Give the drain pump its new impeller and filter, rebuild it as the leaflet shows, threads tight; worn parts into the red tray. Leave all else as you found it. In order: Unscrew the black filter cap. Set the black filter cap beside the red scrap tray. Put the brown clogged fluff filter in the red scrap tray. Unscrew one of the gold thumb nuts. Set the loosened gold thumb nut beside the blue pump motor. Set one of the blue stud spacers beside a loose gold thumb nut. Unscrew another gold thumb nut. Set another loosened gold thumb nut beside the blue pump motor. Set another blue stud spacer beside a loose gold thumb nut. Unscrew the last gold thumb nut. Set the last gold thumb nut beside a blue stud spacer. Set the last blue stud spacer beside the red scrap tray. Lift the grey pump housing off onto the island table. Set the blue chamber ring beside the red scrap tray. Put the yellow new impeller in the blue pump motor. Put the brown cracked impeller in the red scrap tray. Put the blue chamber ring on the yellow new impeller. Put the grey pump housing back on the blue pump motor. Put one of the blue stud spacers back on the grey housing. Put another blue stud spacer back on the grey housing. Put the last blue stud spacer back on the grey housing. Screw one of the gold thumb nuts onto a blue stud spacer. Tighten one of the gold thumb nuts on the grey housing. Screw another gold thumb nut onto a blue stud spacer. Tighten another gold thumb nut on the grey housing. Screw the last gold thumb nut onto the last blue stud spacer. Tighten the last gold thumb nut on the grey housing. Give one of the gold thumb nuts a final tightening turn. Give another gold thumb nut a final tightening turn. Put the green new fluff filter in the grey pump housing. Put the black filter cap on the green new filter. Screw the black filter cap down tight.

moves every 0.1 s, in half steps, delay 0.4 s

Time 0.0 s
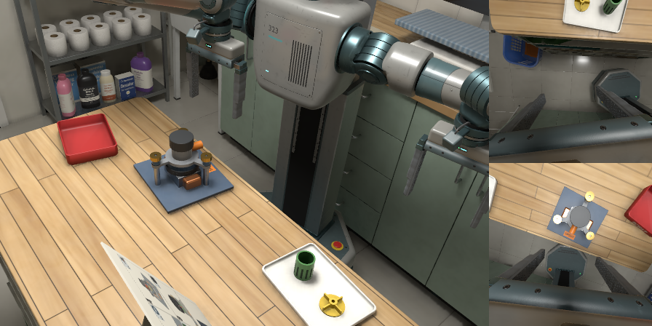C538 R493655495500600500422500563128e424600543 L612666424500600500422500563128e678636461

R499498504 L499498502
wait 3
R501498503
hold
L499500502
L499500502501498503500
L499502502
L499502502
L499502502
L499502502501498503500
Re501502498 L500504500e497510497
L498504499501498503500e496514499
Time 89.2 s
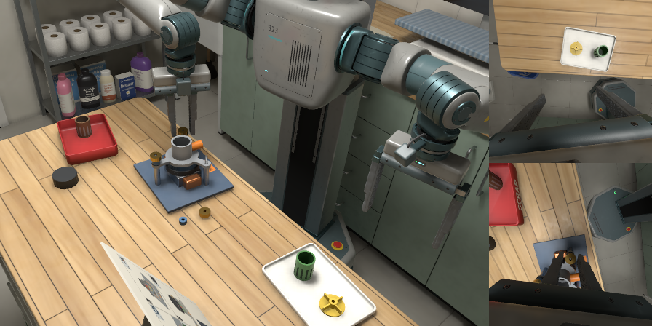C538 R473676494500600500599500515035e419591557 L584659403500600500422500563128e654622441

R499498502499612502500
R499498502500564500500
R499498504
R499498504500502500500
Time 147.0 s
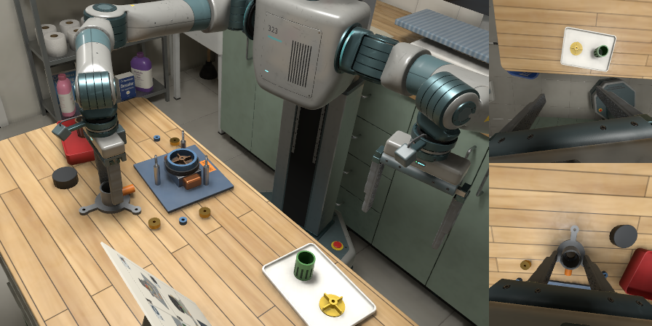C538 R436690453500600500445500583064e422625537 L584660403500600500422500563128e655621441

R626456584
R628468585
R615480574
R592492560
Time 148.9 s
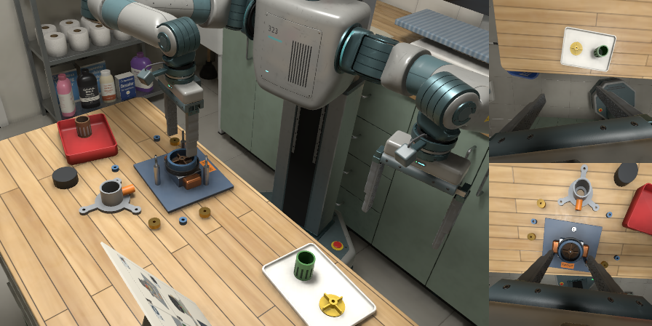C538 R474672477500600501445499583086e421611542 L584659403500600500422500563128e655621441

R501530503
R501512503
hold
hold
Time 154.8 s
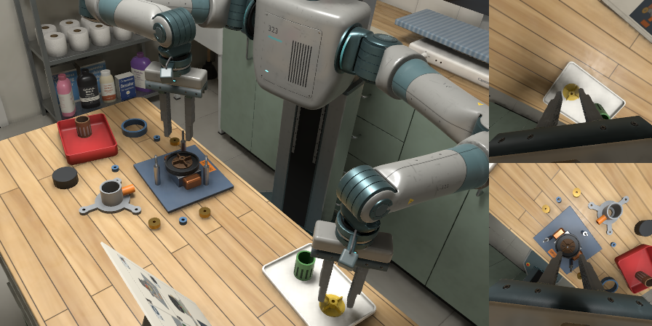C538 R473669479500600501403500523042e419612544 L556691384500600500402500521042e629627429

hold
hold
hold
hold
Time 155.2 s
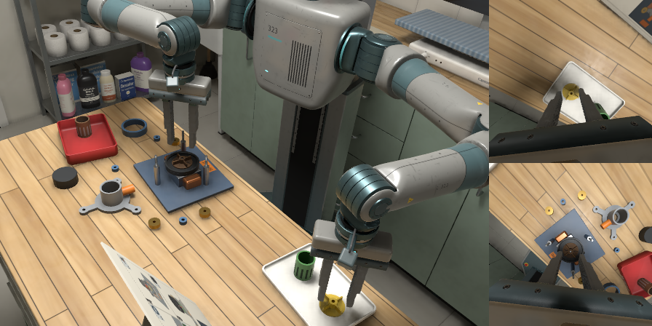C538 R474672477500600500402500520042e420613542 L556691384500600500402500521042e629627429

hold
R499522504 L497504508
R499544504 L496510511
R499564504 L496518511
R499564504 L497522508
R501550504 L501520504500498500500
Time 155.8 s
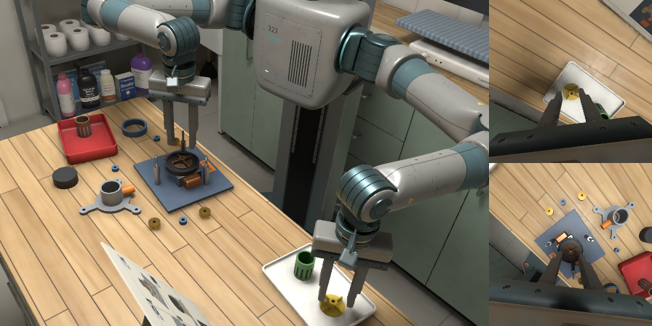C538 R474672477500600500402500520042e420614542 L556691384500600500402500521042e629627429

R501532504 L501514503
L501506503
hold
hold
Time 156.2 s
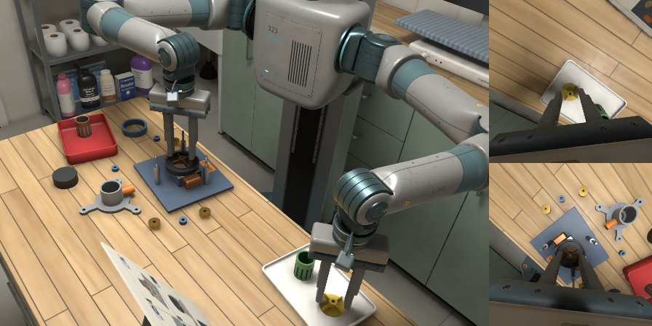C538 R474681477500600500402500520042e419619541 L556694385500600500402500521042e629628429

R499500502500500500460 L499498504500500500460
R501498503500500500460 L499498504500500500460
R501498503500500500472 L499498504500500500473
hold
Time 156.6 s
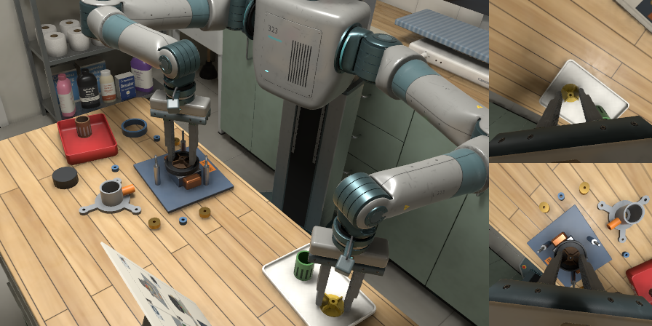C538 R474684477500600500402500520042e419621541 L556696385500600500402500520042e630629429

hold
hold
R499496504 L499494502
R499478504 L501480503
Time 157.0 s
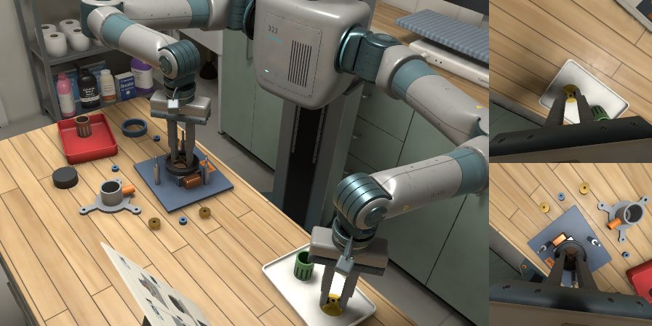C538 R474684477500600500402500520026e419621541 L556696385500600500402500520025e630629429

R496460505 L499460504
R477442511498508499500 L495434509
R452438524498518499500 L485418520
R415452539500532500500 L465414543e474464496
R387472549500540500500 L442420567e466460495
R368492555500546500500e445498596 L425434587
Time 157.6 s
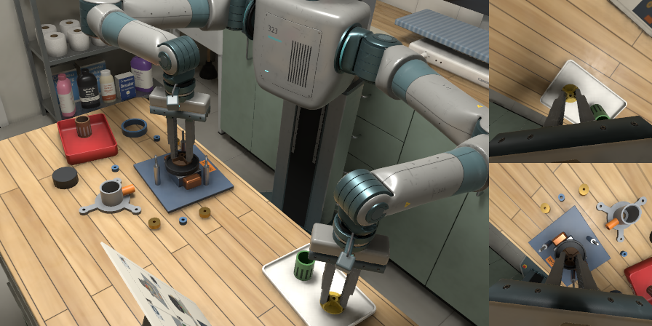C538 R474681477500600500402500520026e419620541 L556693385500600500402500520026e630628429

R360502559500548500500 L417446599
R360508559500548500500 L413456604
R362514560502548501500 L412462606
R362520560502548501500 L410468605
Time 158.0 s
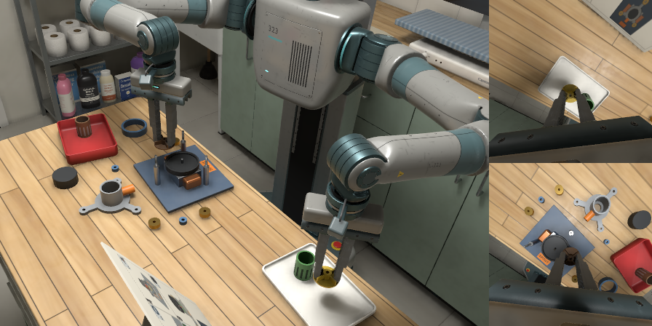C538 R460674483500600500407500537026e414616550 L550680392500600500402500520026e627623428

R365524558499548502500 L410472605
R370526556499546502500 L408476606
R382530551499542502500e480518571 L407478608e406474496
R406530541499532502500 L407482608e405472500
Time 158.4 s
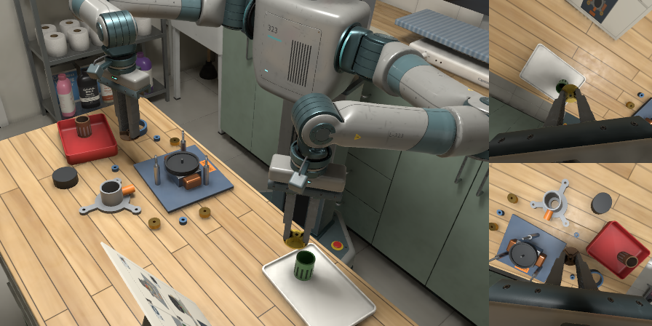C538 R438676492501600500420501561026e405618567 L536673408500600499402500520026e619618427

R433526530499524502500 L410484607
R460520518 L410486607
R479516512 L410488605
L410490607
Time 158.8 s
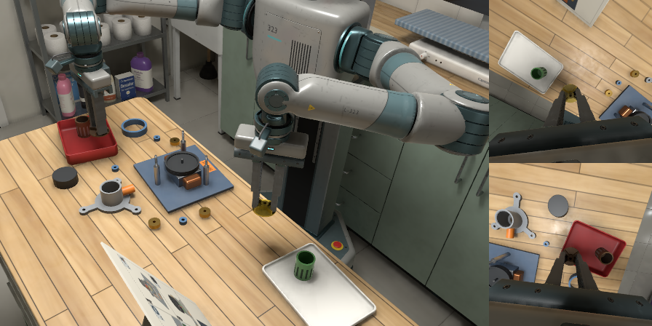C538 R417680500501600500438501579026e400622582 L520669425500600500402501520026e606614426

L410494607
L410496607e384480527
R502498501 L410498607
L410500605
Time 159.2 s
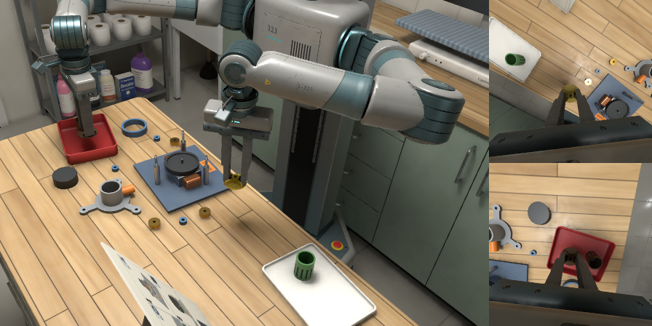C538 R409684503500600500445500583026e398623588 L505667442500600500402500520026e590610427

L415504603
R502498501 L426508589
L440510573
L457512553
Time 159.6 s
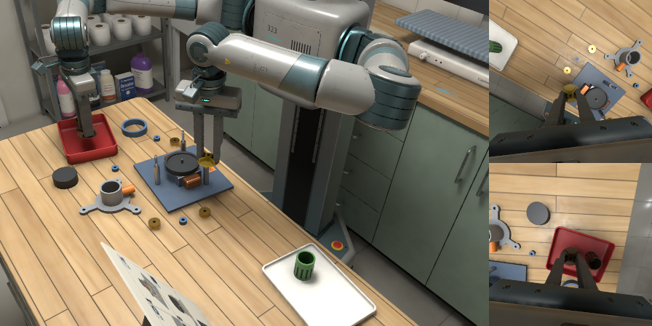C538 R409685503500600500445500583026e398624588 L490666459501600500402501520026e571607430

L471512537
L484512522500500500500
L492510512
hold
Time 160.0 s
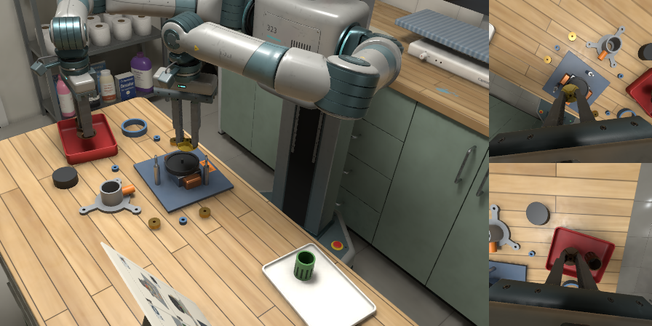C538 R409685504500600500445500583026e398624588 L477668473501600500402501520026e555605436

hold
hold
hold
hold
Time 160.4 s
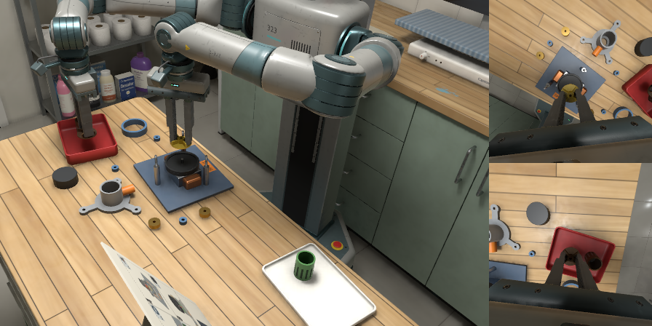C538 R409685503500600500445500583026e398624588 L474670477501600500402501520026e549606439

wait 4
R504496499 L504500499
L507500498
R505496497
hold
hold
hold
R504510501 L503514499
R506524500 L503530497
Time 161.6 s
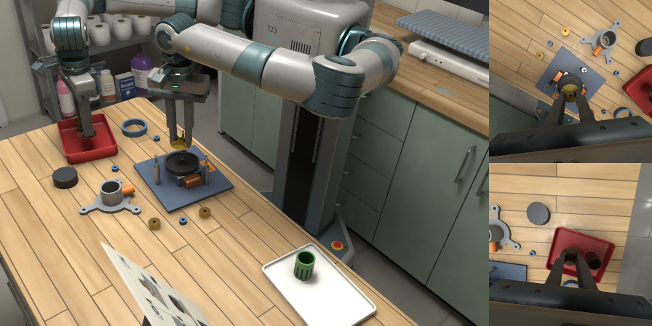C538 R409684503500600500445500583026e398623588 L474671477501600500402501520026e549607439

R506536500 L503546497e500524494
R504540499 L504550499501500503500
R504540501 L504550501
R504538501 L504548501
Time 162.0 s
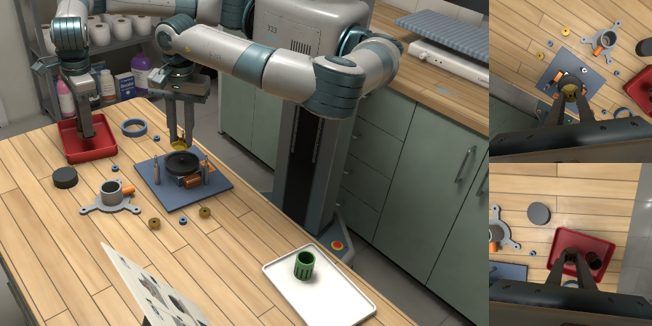C538 R409685503500600499445500583026e398624587 L474672477501600500402501520026e549607439

R504530501 L504538501500500500500
R504522501 L502528501
R502510501
hold
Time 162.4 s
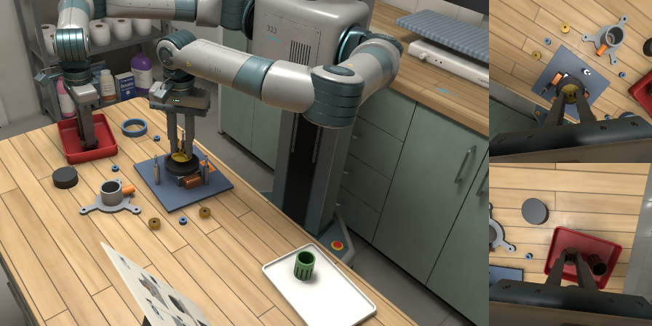C538 R410692503500600500445500583026e398627587 L474680476500600500402500520026e550611437

hold
hold
R502498501502500501516 L504500501500500500516
hold
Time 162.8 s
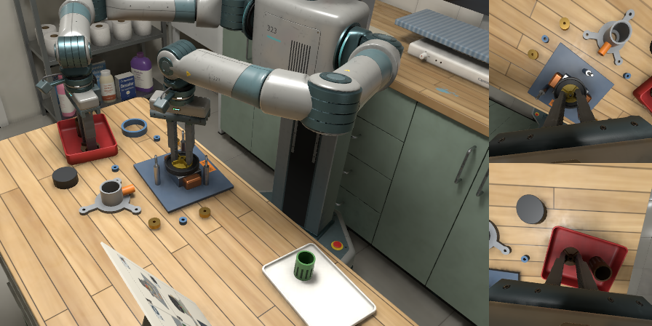C538 R410696503500600500445500583026e398629588 L474684476500600500402500520026e549614437

hold
hold
hold
hold
R503492499 L503490499
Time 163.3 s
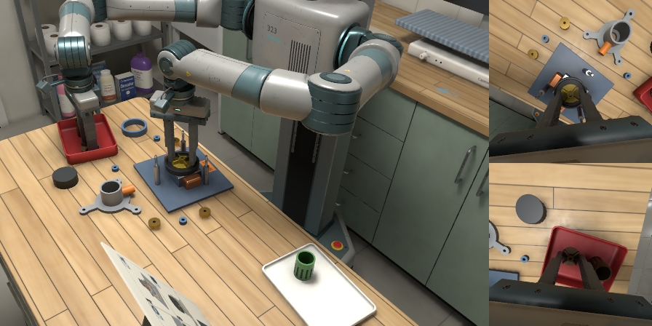C538 R410696503500600500445500583042e398629587 L474685477500600500402500520042e549614437

R503478499 L503474499
R504460499 L503452499500500500510
R504442501 L502434501
R504430501500500500540 L518426485
R503422503500500500540 L543430459
R521432520500500500529 L571444425e587478468
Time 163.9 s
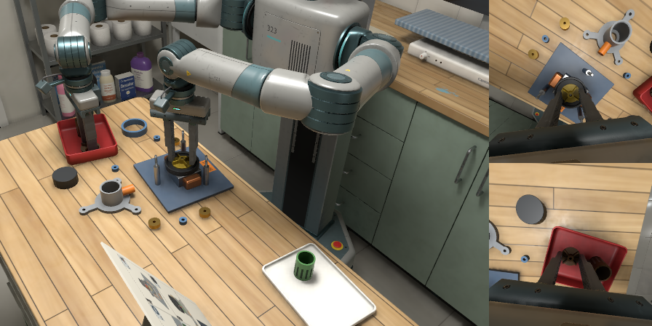C538 R410695503500600500445500583042e398629587 L474684476500600500402500520042e549614437

R552454547 L596466401e613492458
R582482576e494486555 L609486389
R599508596 L612498385
R602528599 L612504385
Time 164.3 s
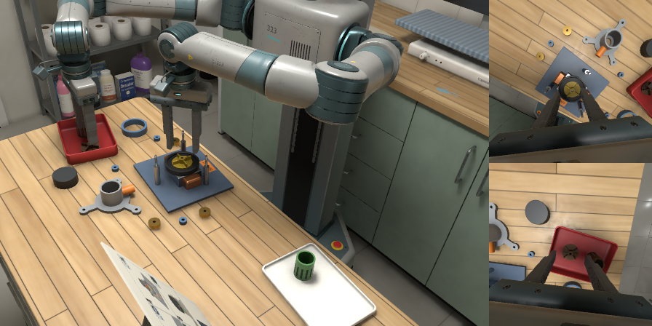C538 R410685503500600500445500583082e398625587 L476673474500600500402500520052e552608437

R594542592 L612510384
R577548574 L611514383e627526479
R556546552 L613518382e623526486
R535536533 L612520384e616526492
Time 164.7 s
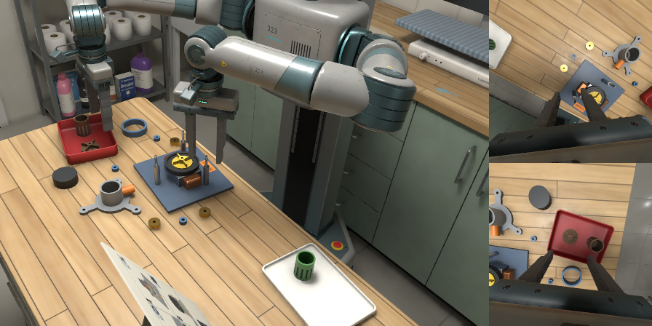C538 R420680513499600500445500583086e398621594 L492669458500600500402500520052e572608430

R519526519 L612522384e613530497
R508514509 L610526385e607534502
R503508503 L609528387e595530506
L602530395
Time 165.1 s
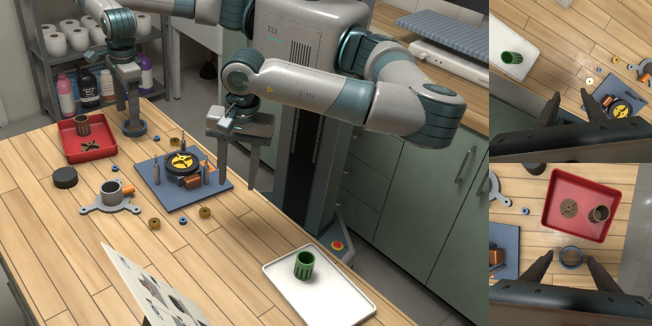C538 R433687525499600500445500583086e397625602 L510671438500600501402500520052e594613426

L590528408
L571526427
L552522446
L535518465
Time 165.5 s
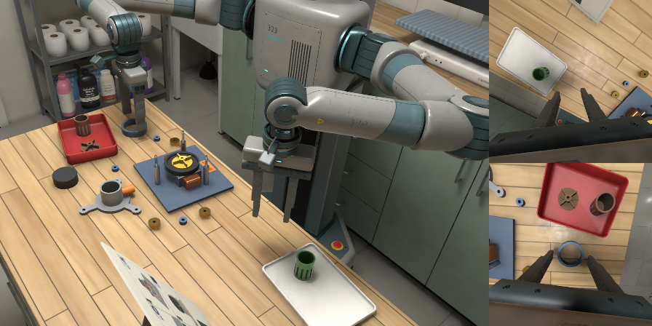C538 R435691528500600500445500583086e397626603 L528675419500600501402500520052e612618426

L521512480
L512508489
hold
hold
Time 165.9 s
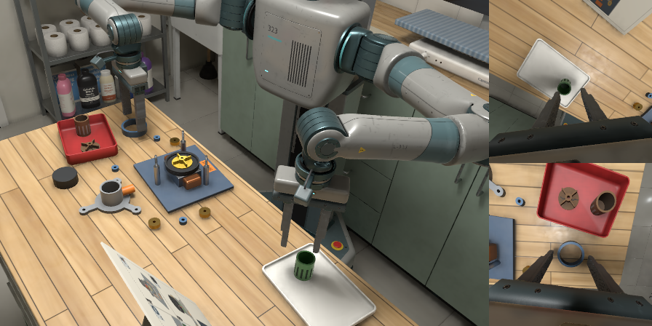C538 R435691528500600500445500583086e397626603 L541680406500600501402500520052e623622427

hold
L501498503
hold
hold
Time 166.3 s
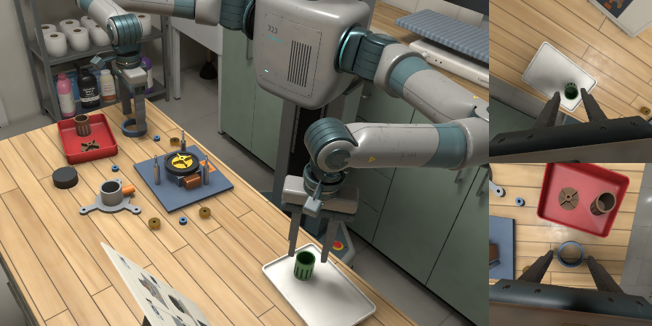C538 R435691528500600500445500583086e397626603 L544682403500600501402500520052e625623428

hold
hold
hold
R499498504 L498498506
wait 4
R499516502
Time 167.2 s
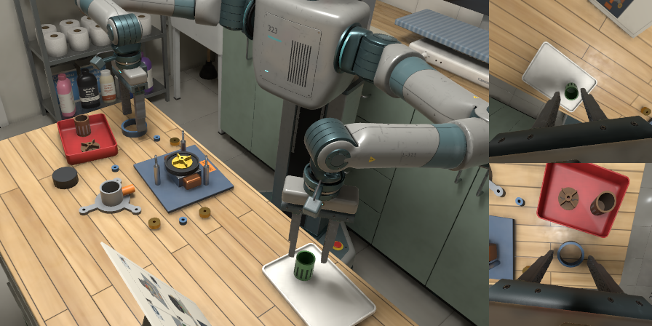C538 R435691528500600500445500583086e397626603 L544682403500600500402500520052e625623428

R497530501
R499534502
R499524502
hold
hold
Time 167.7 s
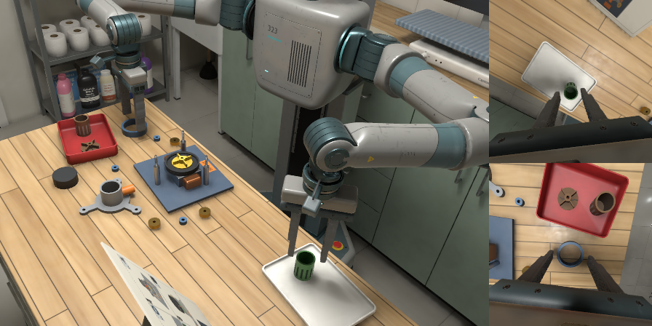C538 R435691528500600500445500583086e397627603 L544682403500600500402500520052e625623428

R502500501
R502500501498500499460
R502500501498500499460
R499498502500500500460
